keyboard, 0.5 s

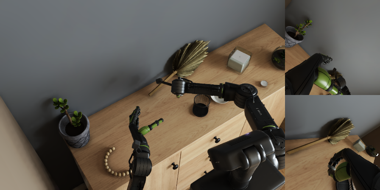R 142 1493 1040, -3 100 -3, 38 4 93, 8, tips 16 36 123, 23 59 125, 6 60 124, -10 43 56, -22 42 51. L -13 1210 744, 59 -3 81, 79 -18 -58, 96, tips 15 12 123, 21 -106 124, 4 -106 125, -13 -107 122, -28 -104 102. Camera 2373, -3 82 57, 100 3 0

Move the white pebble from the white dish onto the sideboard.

R> a45 f12 s71 i1 q18 x8
